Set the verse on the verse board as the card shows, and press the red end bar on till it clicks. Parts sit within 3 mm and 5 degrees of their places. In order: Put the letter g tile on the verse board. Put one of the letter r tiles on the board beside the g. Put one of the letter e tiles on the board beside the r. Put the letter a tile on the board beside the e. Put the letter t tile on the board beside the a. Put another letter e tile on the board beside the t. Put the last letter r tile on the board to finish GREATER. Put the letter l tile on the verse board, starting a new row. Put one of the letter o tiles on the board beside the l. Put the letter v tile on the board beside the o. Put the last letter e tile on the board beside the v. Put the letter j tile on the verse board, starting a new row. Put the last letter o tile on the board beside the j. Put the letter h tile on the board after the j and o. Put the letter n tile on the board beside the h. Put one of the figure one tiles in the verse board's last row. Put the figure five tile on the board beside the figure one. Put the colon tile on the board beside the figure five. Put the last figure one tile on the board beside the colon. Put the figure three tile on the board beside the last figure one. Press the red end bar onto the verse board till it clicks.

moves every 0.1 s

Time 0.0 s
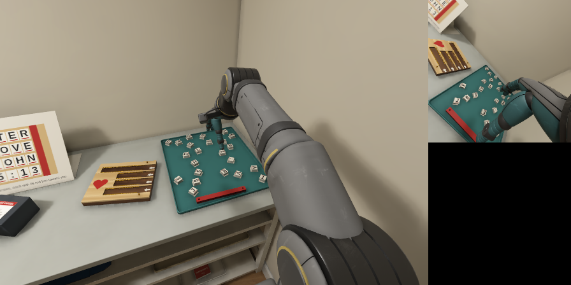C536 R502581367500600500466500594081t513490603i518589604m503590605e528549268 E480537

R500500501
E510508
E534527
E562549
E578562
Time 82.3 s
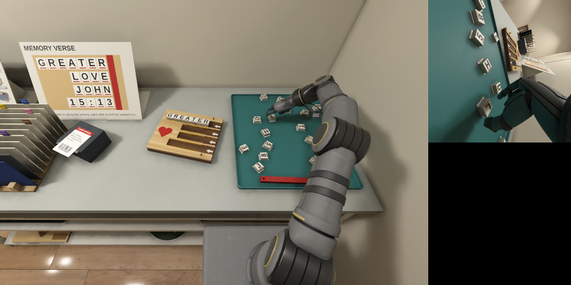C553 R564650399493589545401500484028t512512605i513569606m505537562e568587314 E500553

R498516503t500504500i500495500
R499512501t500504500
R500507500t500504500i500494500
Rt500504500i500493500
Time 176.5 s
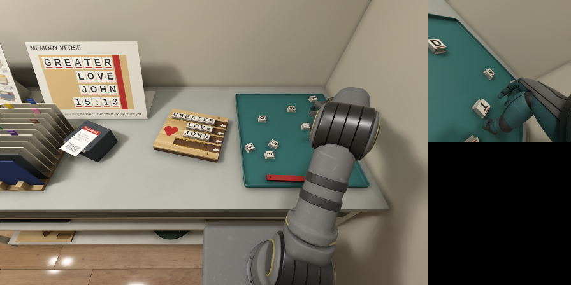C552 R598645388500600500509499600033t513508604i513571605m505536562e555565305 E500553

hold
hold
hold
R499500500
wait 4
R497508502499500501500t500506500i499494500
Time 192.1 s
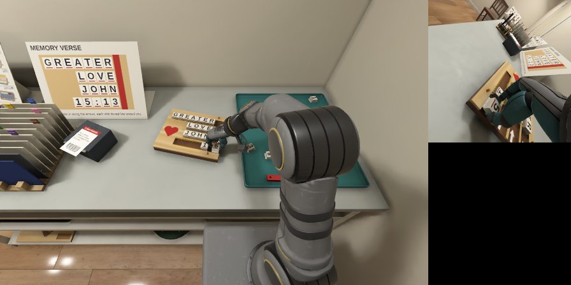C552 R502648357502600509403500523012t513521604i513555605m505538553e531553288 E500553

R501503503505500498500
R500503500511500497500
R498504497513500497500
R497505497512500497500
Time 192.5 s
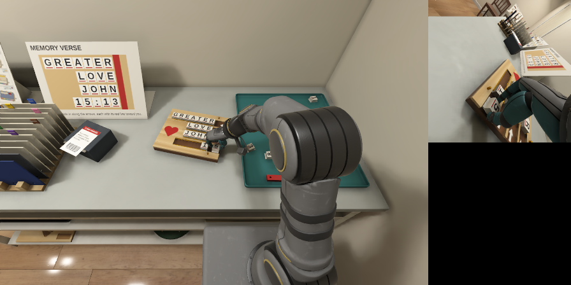C552 R502649357504598517403500523012t513521604i513555605m505538553e532552287 E500553

R493504499
R489502501
R484501503
R482501504
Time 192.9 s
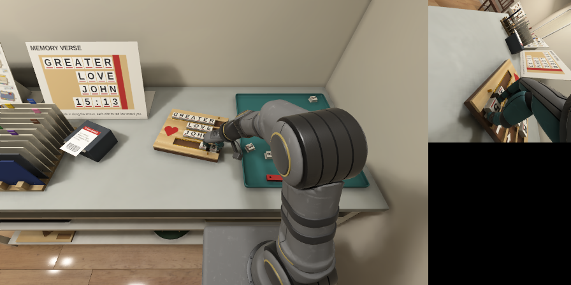C552 R499650357506597523403500523012t513521604i513554605m505538553e532551286 E500553

R481501504
R482501504500500500500
R484501504
R487501504
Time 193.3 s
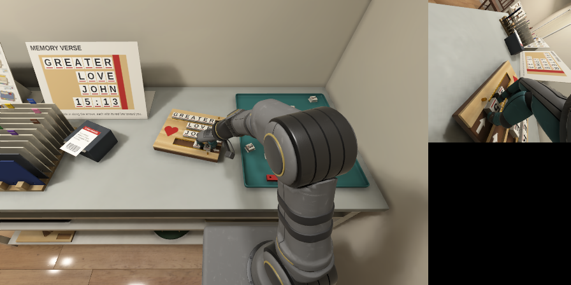C552 R494650358506597523403500523012t513521604i513554605m505538553e530552287 E500553

hold
R496501501
hold
hold
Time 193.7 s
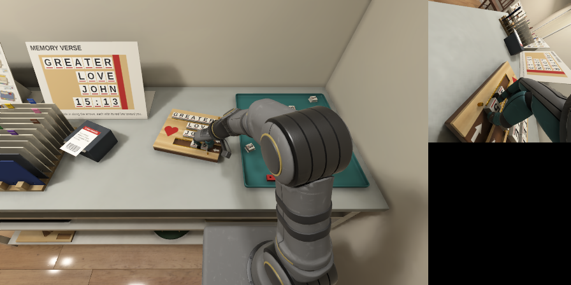C552 R491650359506597524403500523012t513521604i513554605m505538553e529553287 E500553

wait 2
Rt501509498i502491498
Rt500503499i500497499
R500500500t500499500i500501500
R500499500t500499500i500501500
R500492500t500498500i500502500
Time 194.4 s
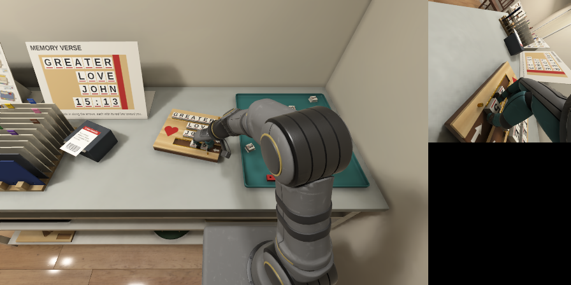C552 R491650359506597523403500523015t512519604i513556605m505538553e529553287 E500553

R501484501t500498500i500502500
R507476502499503500500t500495500i500506500m500500501
R514473504498507499500t500490500i500512500m500499505
R528475508496515498500t500490500i500513500m500500505
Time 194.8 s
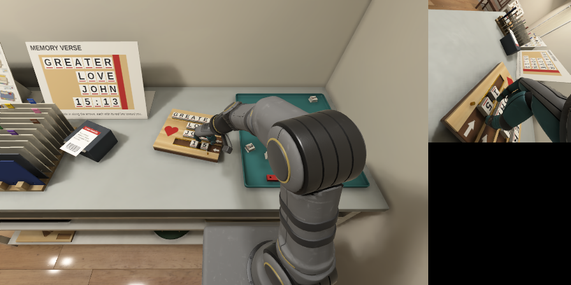C552 R493643360507597522404501527025t512513605i513564605m505537556e530551284 E500553

R542480512495522497500i500509500m500500505
R557486516493530497500m500500505
R568492518492536496500
R575495519492540496500m500499503
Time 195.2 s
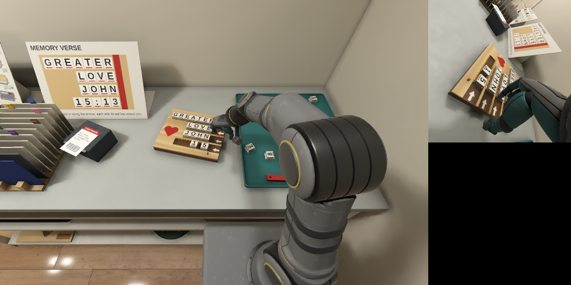C552 R511639364516598511417507555033t512508604i513570605m505537561e533549281 E500553

R578497518492542496500
R580498516494542496500
R581499514496542496500e496503507
R581500512498542496500
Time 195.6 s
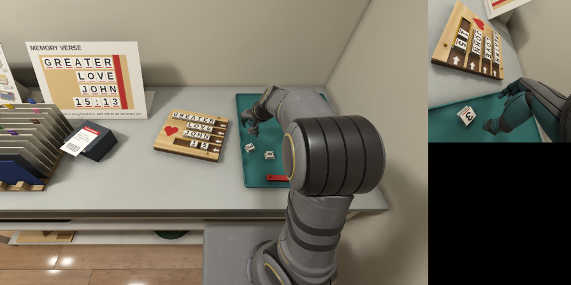C552 R536638369521598496450515585033t512508604i513570605m505536562e534550282 E500553

R581500511500542495500
R582500509501542495500
R582501507503542495500
R582501505505542495500
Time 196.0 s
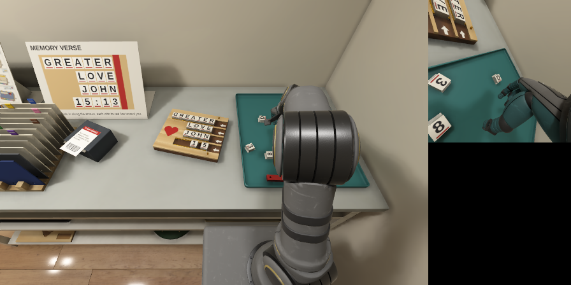C552 R558638371521597488488515598033t512508604i513570605m505536562e532552286 E500553

R582502503507541495500
R580502502508540494500
R576504500508538494500
R566509500507533495500
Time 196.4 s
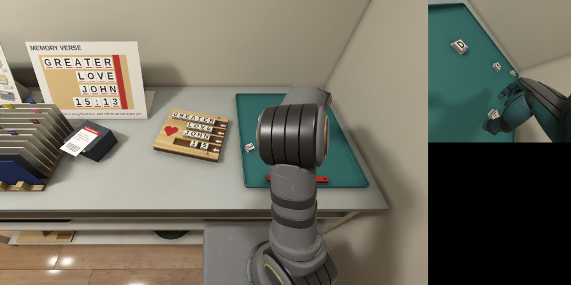C552 R585639372520597485536507593033t512508604i513570605m505536562e529556295 E500553

R554515499507526496500e495524531
R540517499505518497500e499521526
R528516500503511498500e502516519
R516512501502506499500
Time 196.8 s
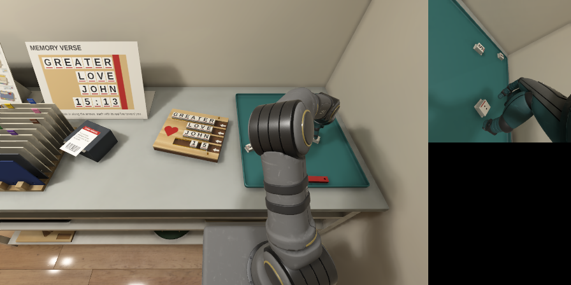C552 R598644372520597486554501584033t512508604i513570605m505536562e528563303 E500553

R509508501
hold
R502501500
hold
hold
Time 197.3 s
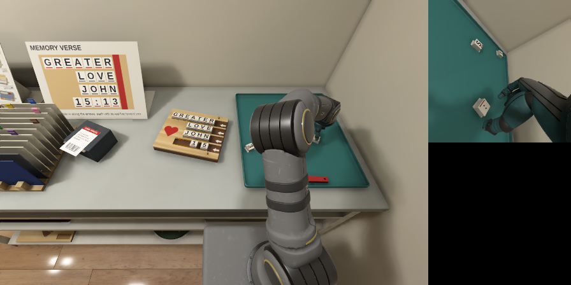C552 R600645372520597487555500583033t512508604i513570605m505536562e529564305 E500553

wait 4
R500508502t500505500i500495500
R501517503
R501522503t500505500i500495500
R502522502t500504500i500495500
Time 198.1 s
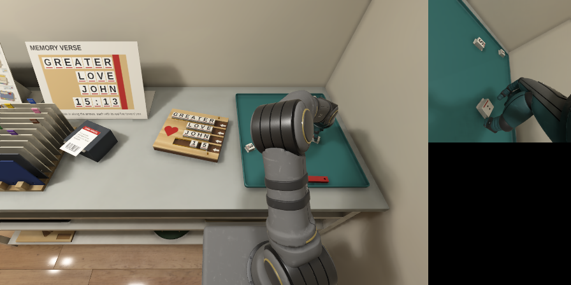C552 R600649373520597487555500583027t512512604i513566605m505536562e530566306 E500553

R501517502t500504500i500495500
R501512501t500504500i500495500
Rt500504500i500495500
R500503500t500504500i500495500
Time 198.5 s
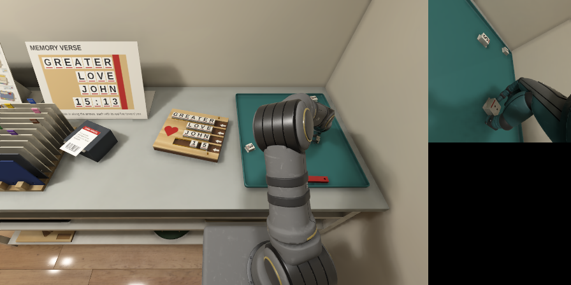C552 R600654373520597487555500583020t512516604i513561605m505536562e531567308 E500553

Rt500504500i500495500
Rt500504500i500495500
Rt500504500i500495500
R501498500t500505500i500495500
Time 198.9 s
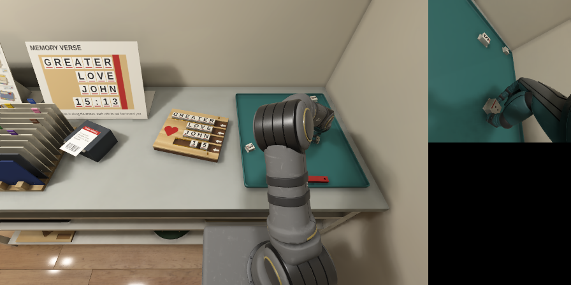C552 R600654373520597487555500583014t512519605i513556605m505536562e531567308 E500553

R500490500t500503499i500497499
R499481500t501507498i501493498m500500499
R494474500499496500500t501512497i502489496m500500497
R486471499498492501500i502489496
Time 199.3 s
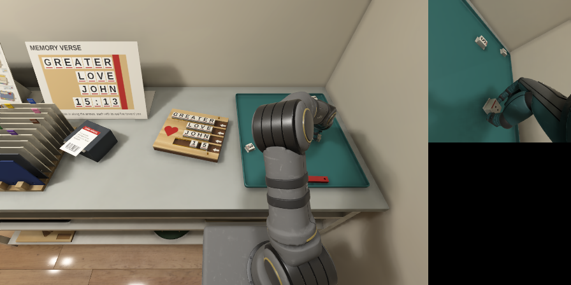C552 R599650373520597487555500584012t513521604i513555605m505536561e530566307 E500553

R471472499496483503500t501513497i502488496m500500497
R455474498494475505500m500500497
R439477496492466507500
R428480495492459509500i502489497m500500497
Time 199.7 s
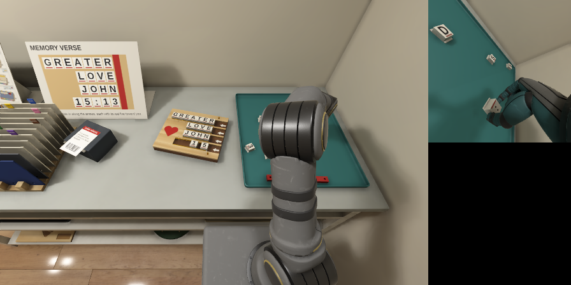C552 R588641373519597486534506594012t513521604i513554605m506536557e531558297 E500553

R421485492492455510500
R418490490493453510500
R417494488495453510500t501512497m500500498
R417497486496453510500
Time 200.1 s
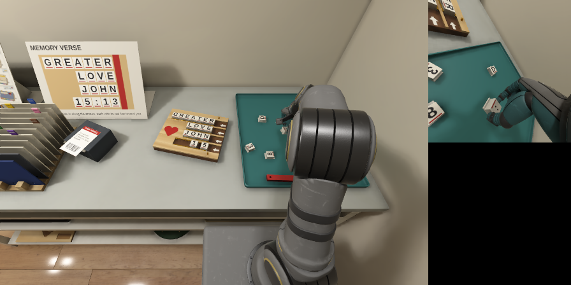C552 R563638370516598487486515598012t513521604i514554605m506536555e537551286 E500553

R417499484498453509500
R417500483500453509500m500501499
R417501481502453508500
R418502480504453508500
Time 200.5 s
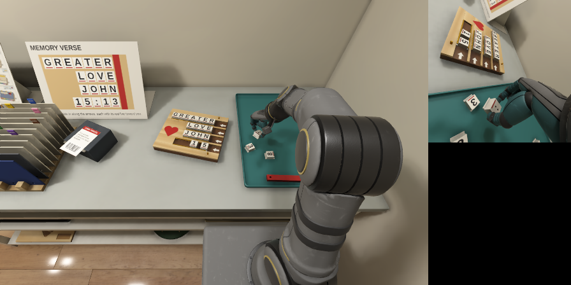C552 R540638365514599492444514582012t513521604i514554605m506537554e538549282 E500553

R420503479506454508500e492500499
R425504479506457507500
R435506482506463506500
R447508485505470505500
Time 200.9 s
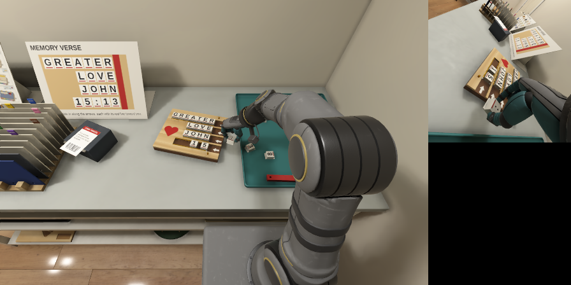C552 R513639358507600504409505542012t513521604i514555605m506537553e536549282 E500553

R462511491504479504500
R475512496502486503500
R486510500
R493507501
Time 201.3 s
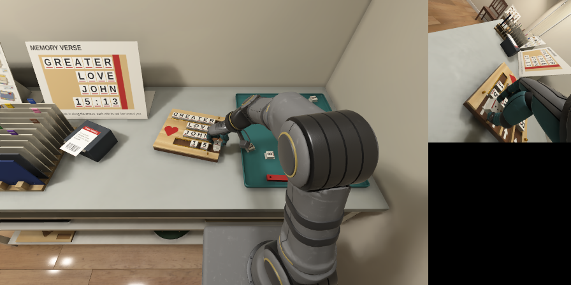C552 R503642356503600509403500524012t513521604i514555605m506537553e534551285 E500553

hold
hold
hold
hold
R501506500
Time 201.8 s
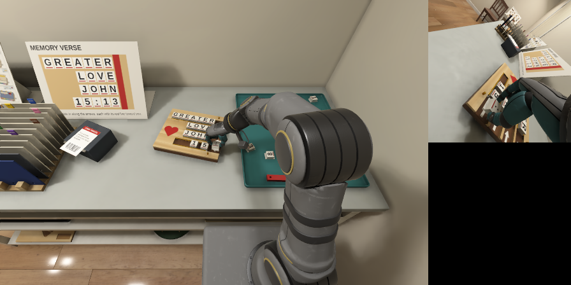C552 R502643356502600508403500523012t513521604i514555605m506537553e533551286 E500553

R501512500
R501515500
R501513501
R502508503
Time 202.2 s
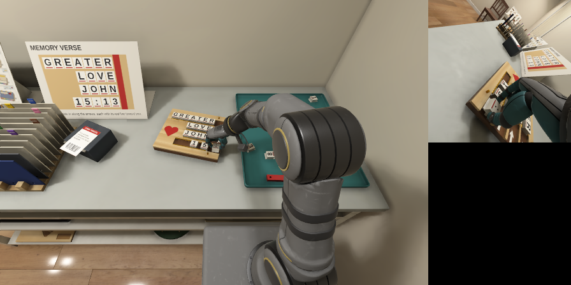C552 R502647356502600508403500523012t513521604i514555605m506537553e533552288 E500553

R502504504501501500500t502512497m500500499
R501503502506500499500
R500504499511500497500
R498505497513500497500
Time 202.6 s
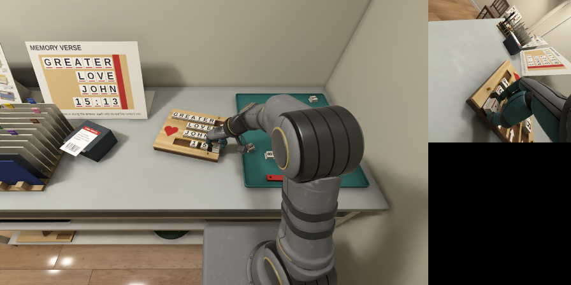C552 R502648357503599513403500523012t513521604i514555605m506537553e533552288 E500553

R496505497512500497500
R492504499508500498500
R488502501
R485501502
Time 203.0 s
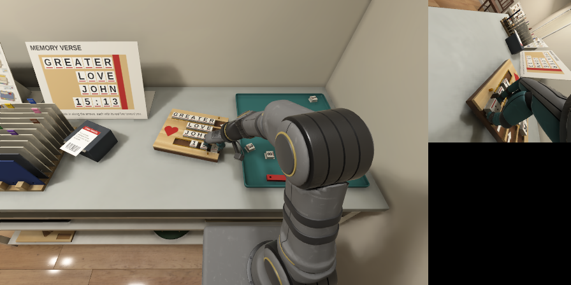C552 R500650357505597524403500523012t513521604i514554605m506537552e533551286 E500553

R483501503
R482501504
R481501505
R483501504
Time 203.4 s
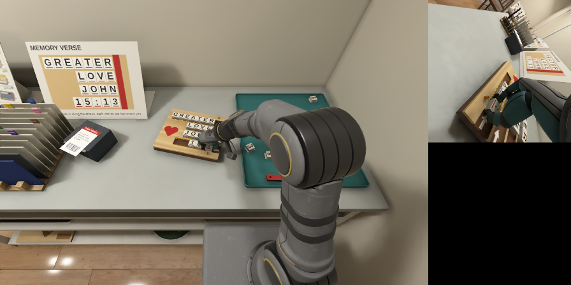C552 R495650358506597524403500523012t513521604i513554605m506537552e531552286 E500553

R487501503
R492500502
hold
hold
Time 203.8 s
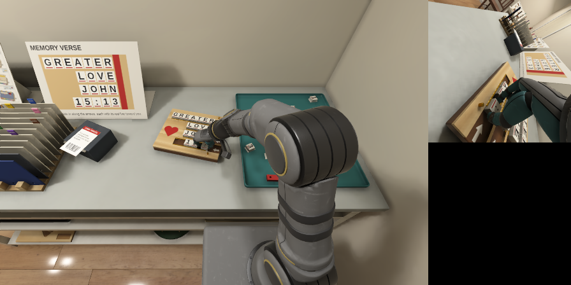C552 R491650359506597524403500523012t513521604i513554605m506537552e530552287 E500553

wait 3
Rt501506499i500494499
Rt501500500i500499500
Rt500499500i500501500
R500499501t500498500i501502500
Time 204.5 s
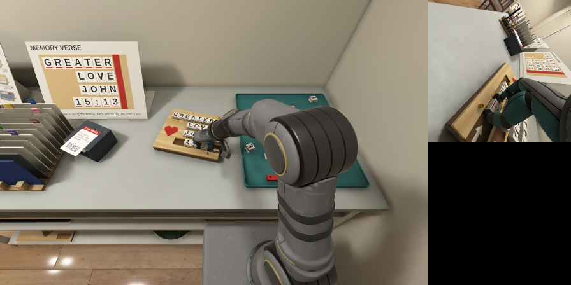C552 R491650359506597524403500523014t513520604i513555605m506537552e530552287 E500553

R501494501t500498500i500502500
R501488501t500498500i500503500
R501479500t500492500i500509500m500499504
R501473500t500489500i500513500m500499506
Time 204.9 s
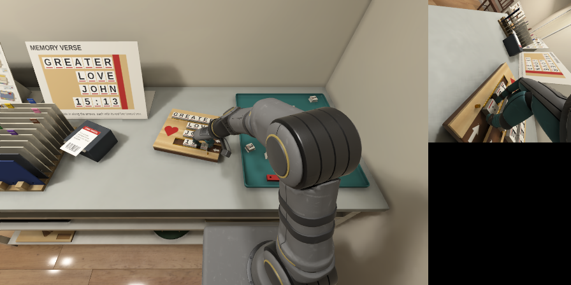C552 R491647359506597524403500523019t513517604i513559605m506537553e531551286 E500553

R501475500t500491500m500498506
R500481501m500500505
Rm500501504
R500495501
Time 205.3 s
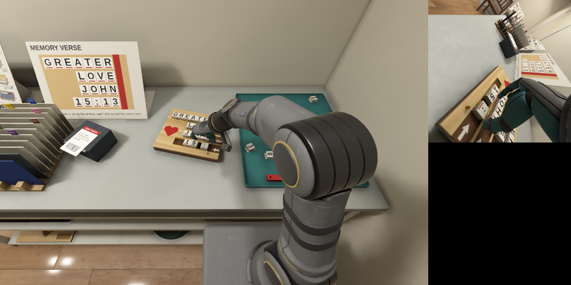C552 R491640359506597524403500523032t513508604i513570605m506536560e532550282 E500553

R501498500m500500502
hold
hold
hold
B500499500
